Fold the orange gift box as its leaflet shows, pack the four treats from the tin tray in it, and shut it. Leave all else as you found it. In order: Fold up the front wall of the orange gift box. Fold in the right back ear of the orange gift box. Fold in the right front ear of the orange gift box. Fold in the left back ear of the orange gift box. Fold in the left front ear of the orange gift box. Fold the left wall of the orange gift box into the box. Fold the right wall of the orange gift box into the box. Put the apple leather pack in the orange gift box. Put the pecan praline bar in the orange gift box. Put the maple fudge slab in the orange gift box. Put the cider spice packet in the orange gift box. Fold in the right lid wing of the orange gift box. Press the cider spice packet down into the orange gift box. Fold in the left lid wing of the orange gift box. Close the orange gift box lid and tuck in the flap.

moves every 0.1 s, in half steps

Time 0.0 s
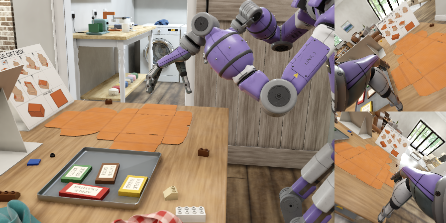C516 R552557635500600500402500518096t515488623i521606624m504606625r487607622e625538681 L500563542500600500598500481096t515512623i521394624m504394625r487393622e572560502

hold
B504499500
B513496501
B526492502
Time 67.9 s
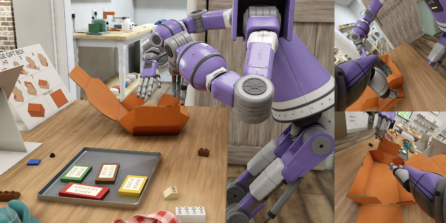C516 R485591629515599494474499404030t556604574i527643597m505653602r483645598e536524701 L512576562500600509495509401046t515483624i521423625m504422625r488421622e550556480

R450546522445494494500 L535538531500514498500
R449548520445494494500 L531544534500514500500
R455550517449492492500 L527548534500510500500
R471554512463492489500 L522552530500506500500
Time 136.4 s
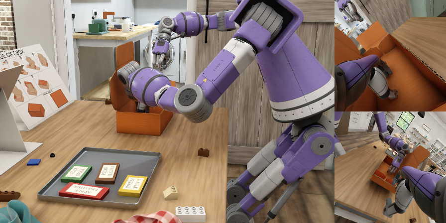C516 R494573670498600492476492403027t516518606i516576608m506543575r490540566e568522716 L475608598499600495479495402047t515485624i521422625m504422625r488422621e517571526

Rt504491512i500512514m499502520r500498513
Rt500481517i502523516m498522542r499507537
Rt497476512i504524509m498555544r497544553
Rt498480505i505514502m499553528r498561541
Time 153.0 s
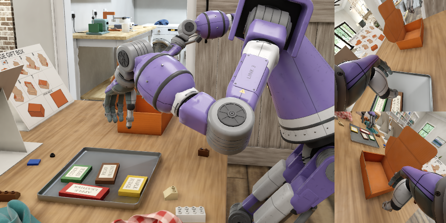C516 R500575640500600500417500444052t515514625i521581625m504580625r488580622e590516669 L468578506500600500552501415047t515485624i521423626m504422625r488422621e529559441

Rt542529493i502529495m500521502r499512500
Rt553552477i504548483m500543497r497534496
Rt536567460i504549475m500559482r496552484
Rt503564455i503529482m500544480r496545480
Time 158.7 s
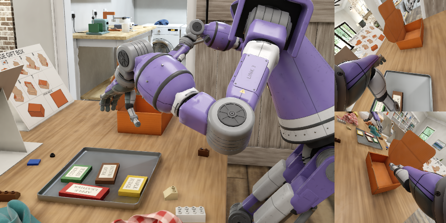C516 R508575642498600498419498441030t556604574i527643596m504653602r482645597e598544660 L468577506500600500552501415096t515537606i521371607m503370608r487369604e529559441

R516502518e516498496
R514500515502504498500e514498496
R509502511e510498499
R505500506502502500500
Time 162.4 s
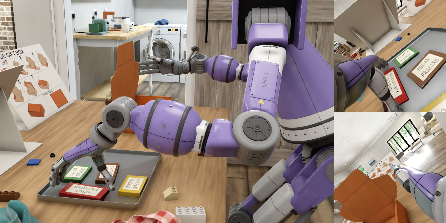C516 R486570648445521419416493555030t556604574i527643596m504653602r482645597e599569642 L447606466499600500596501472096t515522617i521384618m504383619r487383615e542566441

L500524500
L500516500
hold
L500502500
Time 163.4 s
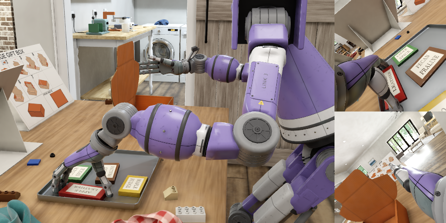C516 R486570648445521419416493555030t556604574i527643596m504653602r482645597e599569642 L447609466499600500596502472096t515516621i521391622m504389623r488391620e543567442

Lt500499500i501500500m500506502r500504502
Lt500498501m500498500r500502501
Lt500488504i500503501m500499500r500502501
Lt500480505i499509503m500502500
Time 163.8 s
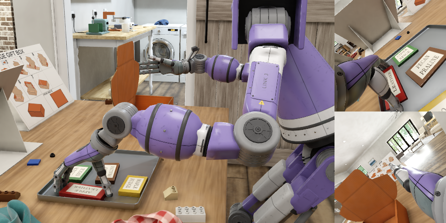C516 R486570648445521419416493555030t556604574i527643596m504653602r482645597e599569642 L447609466498600500596502472096t515516622i521392623m504392624r487393621e543567442

L500500500t500475506i499512504m500505501r500503501
L500484500t500477505m500506501r500504501
L500460500r501503501
L500430500t499479504i500513503r501504501
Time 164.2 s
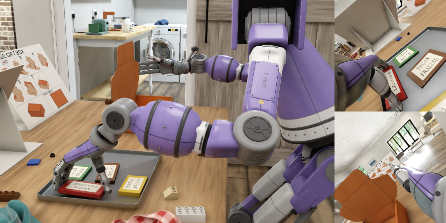C516 R486570648445521419416493555030t556604574i527643596m504653602r482645597e599569642 L447605466499600500596501472096t515513623i521391623m504392624r487392621e543566441

L501410506500502500500
L507414527500510500500
L514430553500520500500
L521460576500528500500e480496504
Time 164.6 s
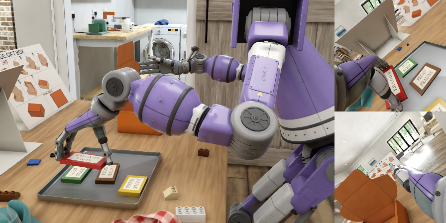C516 R486570648445521419416493555030t556604574i527643596m504653602r482645597e599569642 L449588472498600500594501465096t515514622i521392623m504392624r488392621e539560437

L524480590502534500500e479508514
L527494598502536498500
L527498598500536500500
L527498596500534500500
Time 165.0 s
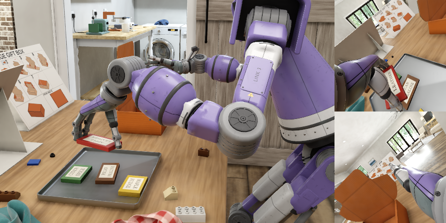C516 R486570648445521419416493555030t556604574i527643596m504653602r482645597e599569642 L455585491499600500582501443096t515513622i521392623m504392624r488392621e534562440

L527498598502536500500
L527496596502536500500
L529496597502536500500
L527496598500536500500
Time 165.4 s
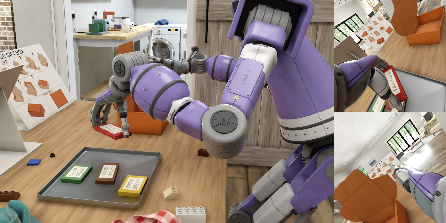C516 R486570648445521419416493555030t556604574i527643596m504653602r482645597e599569642 L461585513499600501564502423096t515513622i521392623m504392624r488392621e527565447

L527496596500536500500t498479504i500512504
L527496598502536500500
L527498598502536500500
L525498596500536500500e459516569
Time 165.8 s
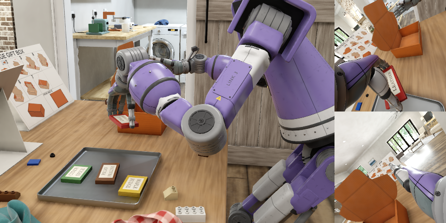C516 R486570648445521419416493555030t556604574i527643596m504653602r482645597e599569642 L467584533499600501541501409096t514513622i521392623m504392624r488392621e517568459

L527496596500534500500
L525496598502532500500
L523498598502530500500
L521500598500528500500
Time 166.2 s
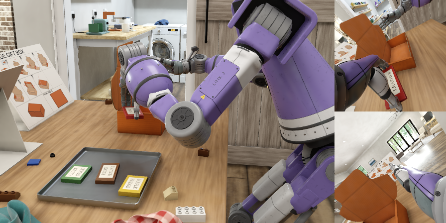C516 R486570648445521419416493555030t556604574i527643596m504653602r482645597e599569642 L472584554500600501518501402096t514513622i521392623m504392624r488392621e509569474

L519500600500524500500
L515502597502518500500t500480504r500504501
L513504599502518500500
L515504601500518500500e476482577
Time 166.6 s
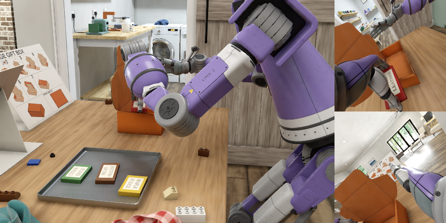C516 R486570648445521419416493555030t556604574i527643596m504653602r482645597e599569642 L476584576500600501502501400096t514514622i521392623m504392624r487392621e504568492

L515502599500516500500e474472569
L513502599502516500500e480472575
L512502593502516502500
L511502577502512502500
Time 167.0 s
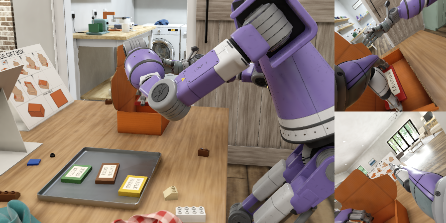C516 R486570648445521419416493555030t556604574i527643596m504653602r482645597e599569642 L479585597500600501489501401096t514514622i521392623m504392624r487392621e500562509

L508502557502508500500
L504502534502504500500
L502500518
L501500506500502502500
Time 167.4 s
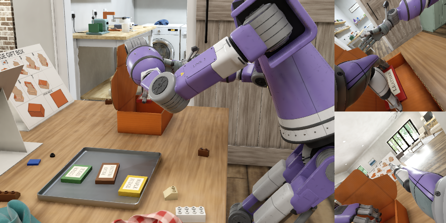C516 R486570648445521419416493555030t556604574i527643596m504653602r482645597e599569642 L480586605501600501485501401096t514514622i521392623m504392624r487392621e500560516

hold
Lt501480504
hold
L500502500
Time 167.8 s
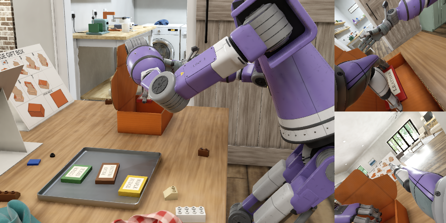C516 R486570648445521419416493555030t556604574i527643596m504653602r482645597e599569642 L480586606500600501484501401096t515514622i521392623m504392624r487393621e500560517

L500520498
L500540498
L500560498500498498500
L500570500
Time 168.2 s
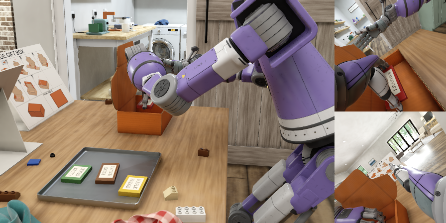C516 R486570648445521419416493555030t556604574i527643596m504653602r482645597e599569642 L480591605500600501484501401096t515514622i521392623m504392624r487393621e502563516

L500574500
L500568500
L500550500
L500532500
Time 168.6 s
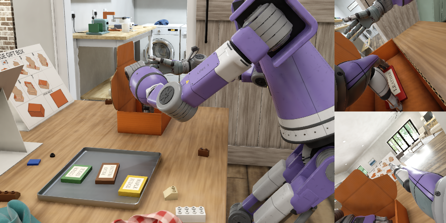C516 R486570648445521419416493555030t556604574i527643596m504653602r482645597e599569642 L480606605501600501485501401096t515514622i521392623m504392624r487393621e506567516

L500512500
hold
L500500500500500502500
hold
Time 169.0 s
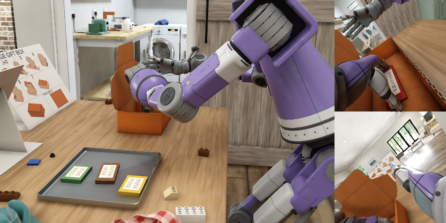C516 R486570648445521419416493555030t556604574i527643596m504653602r482645597e599569642 L480609605500600501485501401096t515514622i521392623m504392624r487393621e506567516

hold
L500502500t499485504i500509503m500505501r500503501
L500504500t500495501i500503501m500502500r500501500
L500502500t500501500i500499500m500499500r500499500
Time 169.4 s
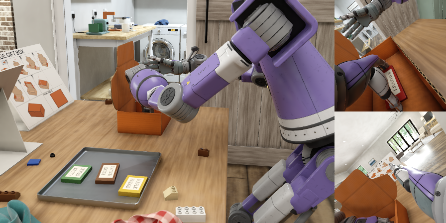C516 R486570648445521419416493555030t556604574i527643596m504653602r482645597e599569642 L480609605500600502485502401096t515515622i521392623m504392624r487393621e506568516

L500496500i500499499m500498499r500498499
L500480498t500501500i500498499m500498499r500498499
L500458500t500501500i500498498m500497498r500497498
L500430500t500504498i500494496m500494496r500494496
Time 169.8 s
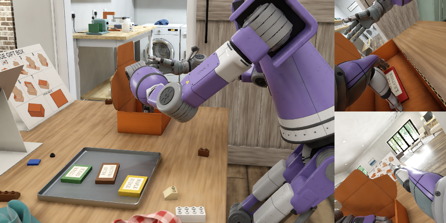C516 R486570648445521419416493555030t556604574i527643596m504653602r482645597e599569642 L480605605500600501485501401096t515516622i521389622m504390623r487390620e505567515

L500408498t500507496i500494496m500493496r500494496
L499402488500498498500t500505497i500497498m500496498r500497498
L497412472500494498500t500501499i500501501m500500501
L491442441500488500500t500499500m500502502r500501501
